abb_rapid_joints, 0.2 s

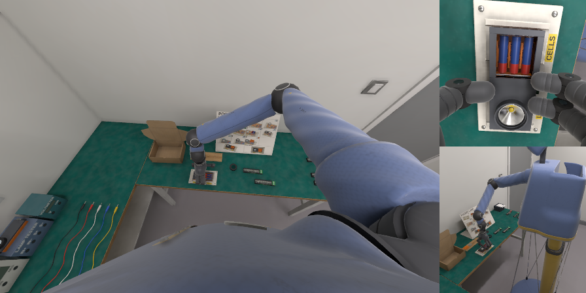R joints 73 12 -115 103 -66 -22 10, 531 69 32, 0 0 -100, -99 17 0, 37, tips 0 -31 157, 15 29 158, -15 29 158. Torso joints 891. Base. Head -5 55. Camera 127 -10 935, 57 -5 -82, -9 -100 0
MoveAbsJ [73.0,11.8,-114.6,103.2,-66.4,-22.4,10.0], vmax, fine, tool0;
g_MoveTo 37.1;
Set_thumb [0.0,-31.0,157.1];
Set_index [15.2,28.6,158.2];
Set_middle [-15.2,28.6,158.1];
Set_torso [890.5];
Set_base [0.0,0.0,0.0];
Set_head [-5.0,55.0];

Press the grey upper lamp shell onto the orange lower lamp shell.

MoveAbsJ [72.1,11.6,-115.1,102.0,-65.6,-22.9,9.1], vmax, fine, tool0;
g_MoveTo 35.8;
Set_thumb [0.0,-28.0,157.6];
Set_index [15.2,27.6,159.7];
Set_middle [-15.2,27.5,159.7];
Set_torso [889.2];
